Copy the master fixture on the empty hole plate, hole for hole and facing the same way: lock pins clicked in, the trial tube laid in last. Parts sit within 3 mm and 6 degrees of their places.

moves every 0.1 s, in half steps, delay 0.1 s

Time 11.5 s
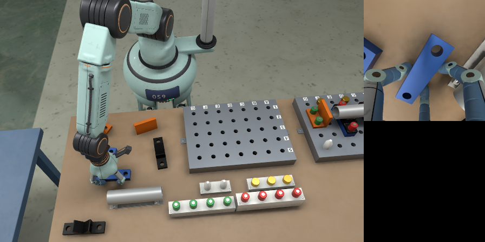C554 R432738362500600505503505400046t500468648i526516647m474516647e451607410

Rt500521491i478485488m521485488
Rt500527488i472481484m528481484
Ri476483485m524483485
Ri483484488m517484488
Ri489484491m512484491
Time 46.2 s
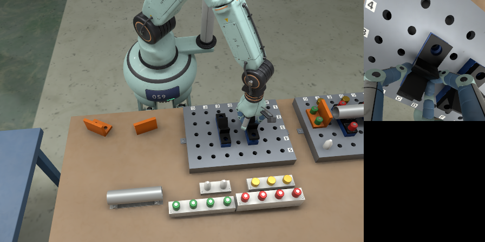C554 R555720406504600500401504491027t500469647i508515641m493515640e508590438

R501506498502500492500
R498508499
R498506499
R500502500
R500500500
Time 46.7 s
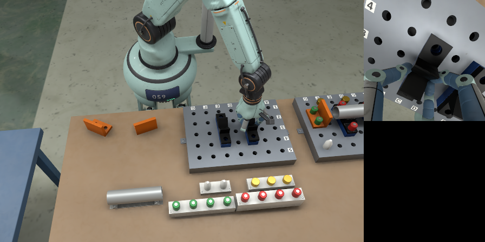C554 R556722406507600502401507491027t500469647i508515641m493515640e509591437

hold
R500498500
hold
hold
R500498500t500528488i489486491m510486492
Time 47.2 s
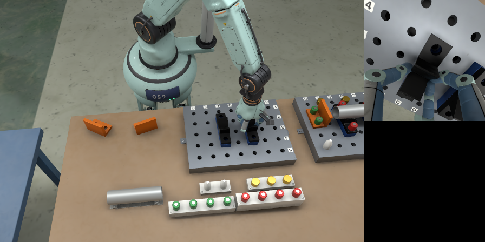C554 R556723406507600501401507491027t500469647i508515641m493515640e509591437

Rt500520492i495490495m503490496
Rt500505498i510499503m489499504
Rt500494500i522505506m477505506
Rt500493500i525506506m474506506
Rt500493500i524505504m476506504
Rt500497500i511501501m489501501
Ri502499500m498499500
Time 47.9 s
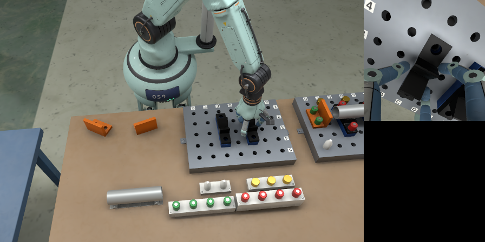C554 R556723406507600501401507491062t500462647i534520647m466521647e509591437

R499498502t500501500
R499486502
R500470500
R500456500
R500446500m501500500
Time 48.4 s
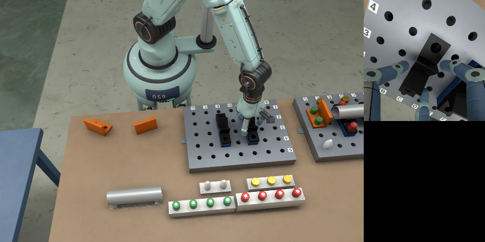C554 R556718406507600501401508491061t500462647i534519647m466519647e506588439

R500436500
R500434500
R500446500
R500464500
R501480498
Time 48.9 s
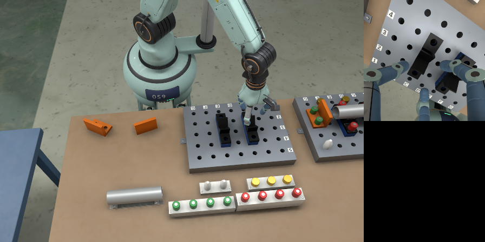C554 R556702406508600501401508491060t500462647i534519647m467519647e499582446

hold
hold
hold
B499501500
B498504500
B497509500
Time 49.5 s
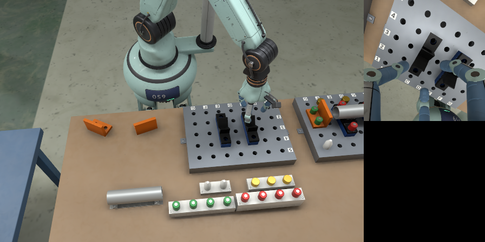C554 R556701406507600502401508491060t500462647i534519647m467519647e499582446

B496514500
B495518500
B494521500
B493525500
B491528499
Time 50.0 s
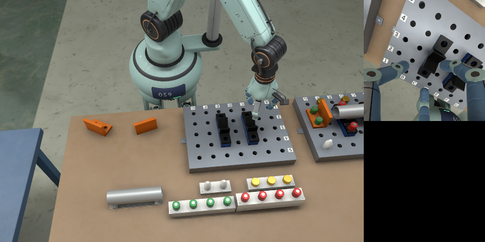C554 R565701410507600502401508491060t500462647i534519647m467519647e509582450

B490532499
B490534500
B490535500
B489536500
B489537500
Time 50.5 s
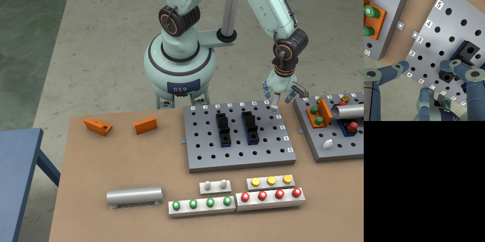C554 R582701417507600502401508491060t500462647i534519647m467519647e527582458

B489537500
B489536499
B489536499
B490534500
B490531500
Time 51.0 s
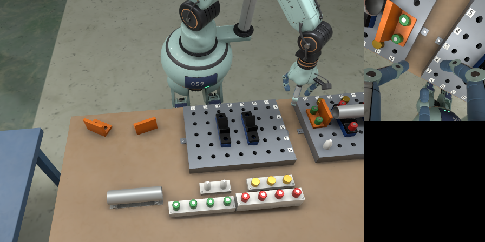C554 R601701425507600501401507491060t500462647i534519647m467519647e546582466

B491529500
B492526500
B494522500
B495518500
B496514500
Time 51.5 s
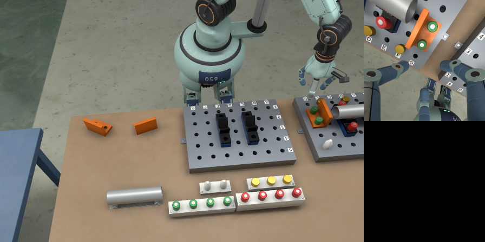C554 R615701431507600501401507491060t500462647i534519647m467519647e559582471

B497509500
B498505500
hold
hold
hold
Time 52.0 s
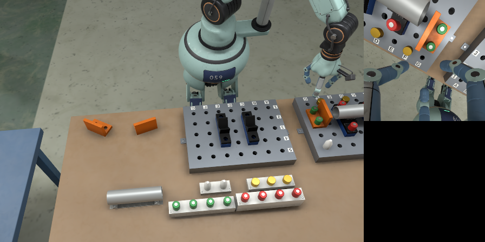C554 R619701432507600501401507491060t500462647i534519647m467519647e562582473

hold
hold
R478494499500506500500t500512500i489494500m510494500
R454488497500512500500t500506499i491495498m508495498
R426490493502516501500t500503500i496498500m503498500
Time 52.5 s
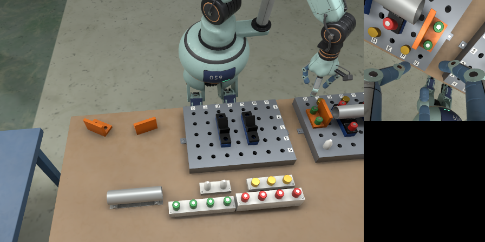C554 R614700432508600501400508495046t500470647i527515647m473516647e559580474

R406498491501520503500t500504500i496498500m504498500
R398502490501522503500
R395504491502524504500t500505500m504498500
R393506490502524504500t500508497i489494496m510494496
R395506491501522503500t500501500i499499500m501499500
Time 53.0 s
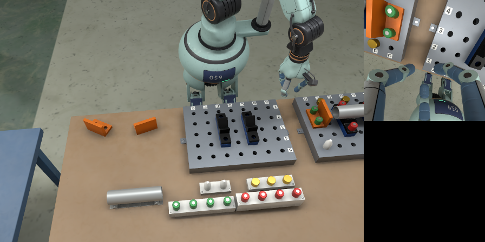C554 R586700428507600501402506516034t500475646i521512646m478513646e547576478

R395508491501524503500
R395510491500524504500
R393510490502524505500
R393510490502524504500
R393510490501524503500
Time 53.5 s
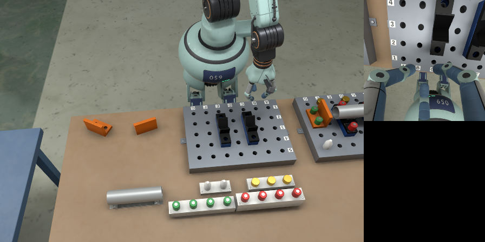C554 R557703425506600501408505538035t500475646i522512647m478513646e539575480

R393512490500522504500
R393512490500524504500
R393512490502524505500
R393514490502524505500
R392514492500524504500
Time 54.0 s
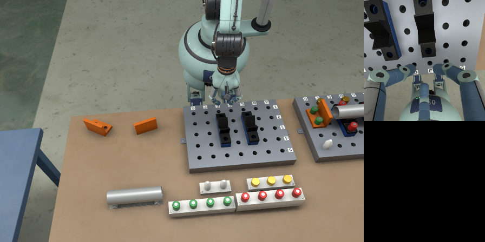C554 R528706422504600501419503558035t500475646i522513647m478513646e533576476

R393514490500524504500
R393514490501524503500
R393516490501522503500
R393516490500522504500
R396516489500524504500
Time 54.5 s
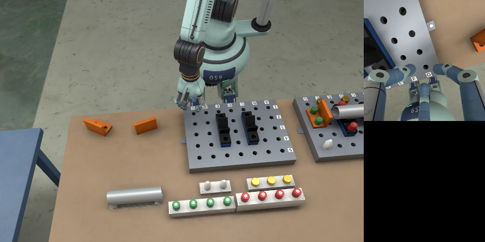C554 R499710418503600500433502575035t500475646i522513647m478513646e523580468

R395518491502524505500
R395520491501524503500
R393522490501524503500
R396522489500524504500
R402524490500522504500
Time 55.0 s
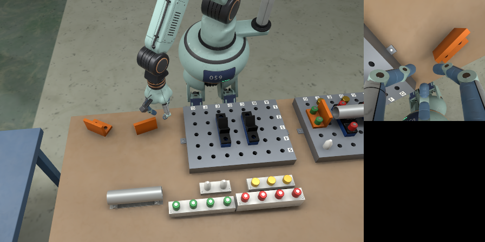C554 R471715415501600500452500588035t500475646i522513647m478513646e508588460

R426524493501516503500
R450524495499512502500
R477514496
R494504499499502502500
hold
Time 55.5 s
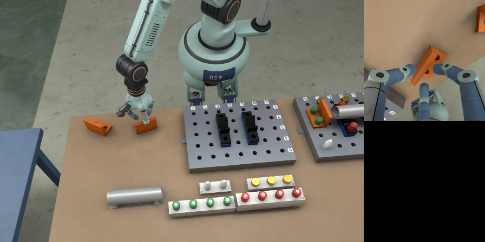C554 R459719414501600500461500592035t500475646i522513647m478513646e500594457

hold
R503504502501502503500
R506508506501506503500
R506514506500504500500
R502520501
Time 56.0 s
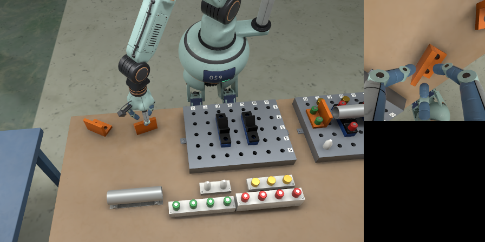C554 R460721415500600500463500593035t500475646i522513647m478513646e501594456

R500528500
R500530500
R500524500
R500516500
R500508500
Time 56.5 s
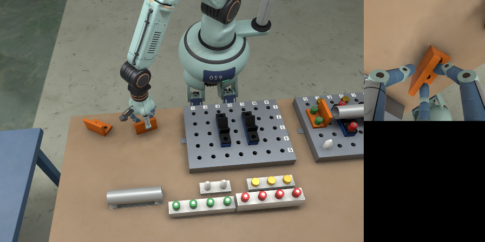C554 R460728415500600500463500593035t500475646i522513647m478513646e498597453

hold
hold
Rt500505500i495498500m504498500
hold
Rt500505500i495497500m504498500
Rt500505500i495497500m504498500
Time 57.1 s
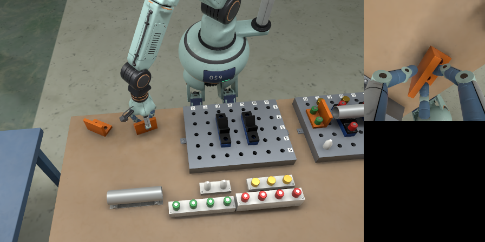C554 R460728415500600500463500593026t500479647i518511647m481511646e498597453

Rt500505500i495497500m504498500
Rt500505500i495497500m504498500
Rt500505500i495497500m504497500
Rt500499500i495496499m504497500
Rt500505498i494495497m505497498
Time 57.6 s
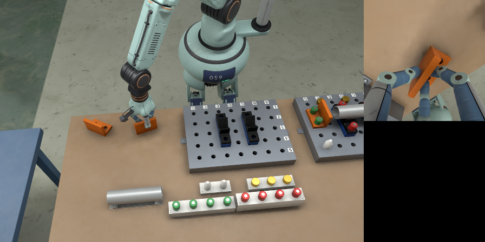C554 R460728415500600500463500593017t500483647i513509648m486509647e498597453

Rt500515492i483489489m515491490
Rt500524487i475484481m524486482
Rt500526484i476483479m523484481
Rt500526484i481482482m518484485
R500498500i482482483m516484486
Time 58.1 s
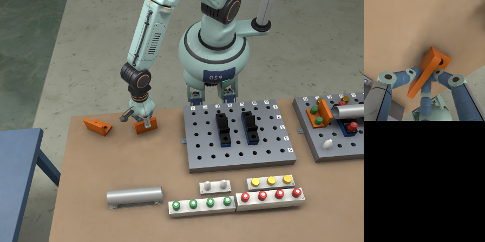C554 R460728415500600500463500593006t500485646i505507644m494507643e498597453

R500494500t500525485
R503484499500494500500i482481483m516483486
R508472498500486500500
R521466496500478500500i483480484m515483487
R534464496500470500500
R544466495500466500500
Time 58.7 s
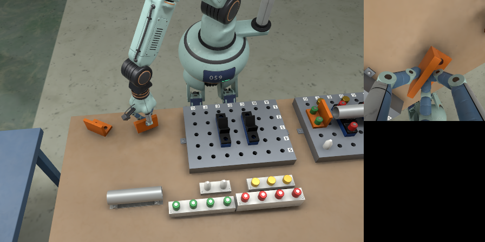C554 R463722414500600500452500587006t500485646i505507644m494507643e503593456

R551472492500466500500t500526484i484480483m514482487
R552478493500466500500
R552480493501464498500
R553480491501464498500i485479484m513482487
R553484491500466500500
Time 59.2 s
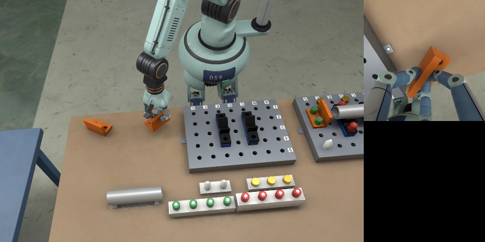C554 R477716413500600500425500566006t500485646i505506644m494507643e512587459

R553484491500466500500m512482488
R555486492500466500500
R555488492500466500500t500527483i486479485m511482488
R555490492501466498500
R555490492501466498500i487478485m511482489
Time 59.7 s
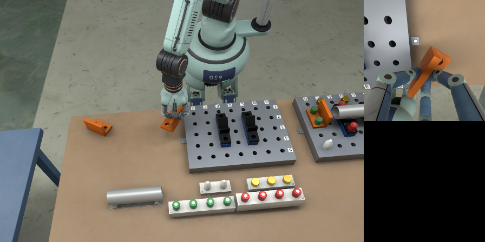C554 R492712411499600500408500538006t500485646i505506644m494506643e520584462

R555492492500466500500
R555494492500466500500i488478486m510481490
R555498492501464498500
R553502491501466498500
R548508493500470500500t500528482i489478486m508481489
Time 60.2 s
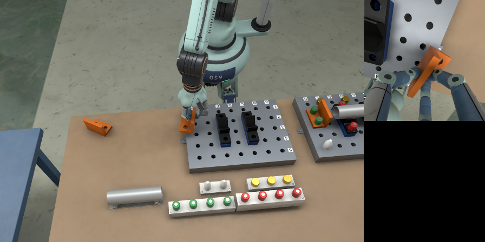C554 R508711409500600500400500506006t500484647i506506644m494506644e526583463

R534516496500476500500
R517522498498486499500
R505514498498494499500i490478486m507481490
hold
hold
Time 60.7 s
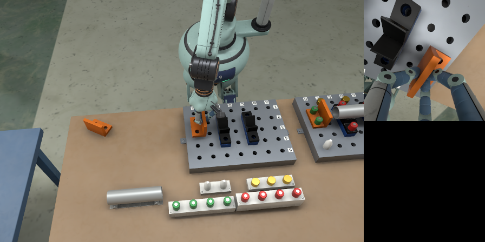C554 R514715408500600500401500490006t500484647i506506644m494506644e527584460

R496502502501502498500
R495508504504504498500
R496510502
R497508501
R499506502
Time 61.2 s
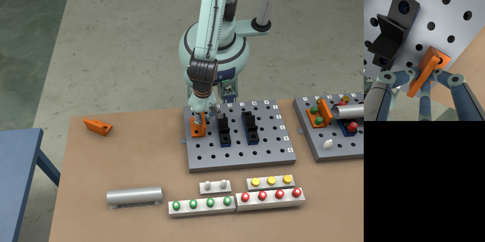C554 R513717409501600501400501492006t500484647i506505644m494506644e526585459

R500504500
hold
hold
Rt500529481i490479487m506481491
hold
R499500502t500523487i490486491m507488494
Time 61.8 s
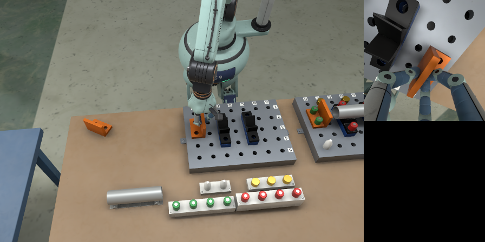C554 R513718409501600501400501492006t500484647i506506644m494506644e526585458

Rt500508496i497495497m502495498
Rt500499500i501500500m499500500
Rt500497500i503501500m497501500
Rt500495500i504502500m496502500
Rt500490499i515507500m486506501
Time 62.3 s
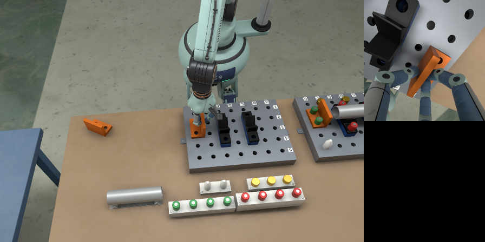C554 R513718409501600501400501492012t500480647i508508645m491508644e526585458

Ri518507501m483507502
Rt500496500i512505502m488505502
R501496498t500501500i505501501m495502501
R500478500i500500501m500500501
R496458500500498500500t500501500
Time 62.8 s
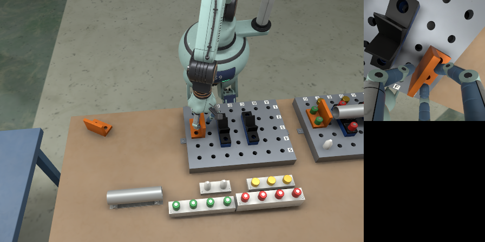C554 R513716409501600501400501492037t500474646i523513646m477513646e527584459

R471446502500488500500
R442444504500478500500
R417460504500472500500
R400478506500470500500
R394490504502472501500
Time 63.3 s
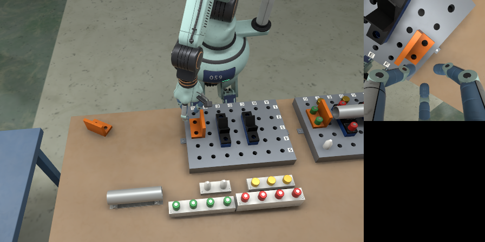C554 R496704409502600500404502472036t500474646i523513647m478513647e522581466

R394498504501472503500
R396504505501470503500
R393508506501470503500
R395510507499470502500
R393512506499470502500
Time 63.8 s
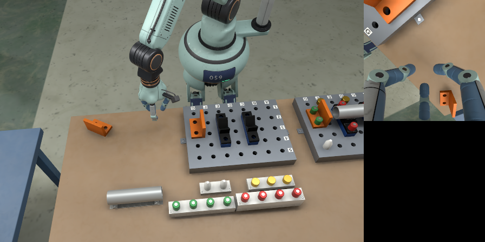C554 R467705410501600500416501446036t500474646i523513647m478513647e509587461

R396514505501470503500
R396516505501472503500
R396518505499472502500
R396522505499470502500
R396524505501470503500
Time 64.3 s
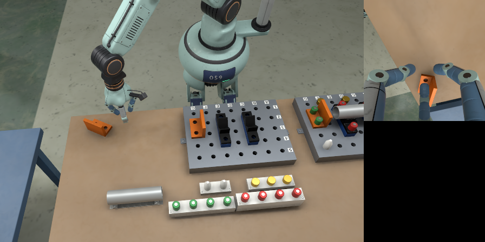C554 R438710411501600500434501425036t500474646i523513647m478513647e492598457

R398524506501470503500
R400528506499472502500
R408532503499474502500
R429532503499478502500
R455526502499484502500
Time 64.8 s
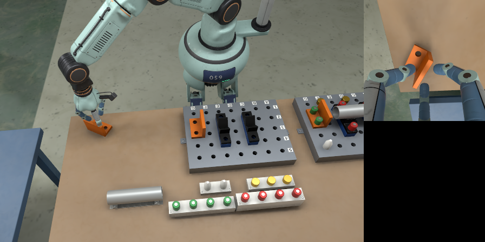C554 R413718411501600500455501410036t500474646i523513647m478513647e475614455

R479516500
hold
hold
hold
R499512502
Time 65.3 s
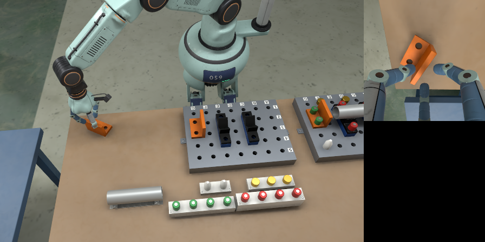C554 R410720411500600500459500409036t500474646i523513647m478513647e473617455

R499526502500502500500
R500532500
R500530500499502502500
R500524500
R500516500
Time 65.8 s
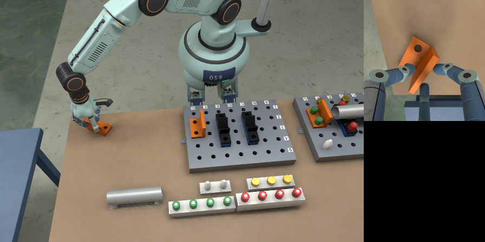C554 R410727412500600500457500410036t500474646i523513647m478513647e472620454

R498508499
hold
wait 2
Rt500505500i496497500m504497500
hold
Rt500505500i496497500m504497500
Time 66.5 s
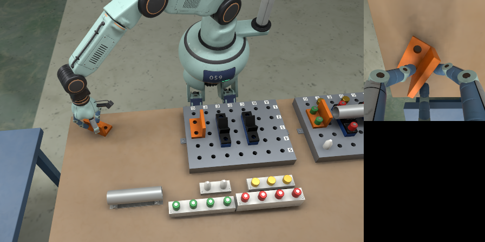C554 R410728412500600500457499410030t500478646i520512647m480511647e471621454

Rt500505500i495497500m505498500
Rt500505500i495498500m504498500
Rt500505500i495498500m505498500
Rt500505500i495497500m505497500
Rt500499500i495497500
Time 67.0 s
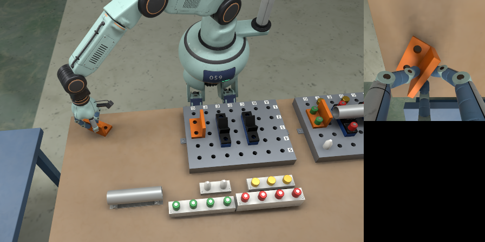C554 R410728412500600500457499410017t500483647i514509647m486509647e471620454

Ri495496500m500499500
Rt500506498i494496497m506496497
Rt500517492i485490489m517490489
Rt500525487i476485481m526484481
R500498500t500526484i477483480m524483480
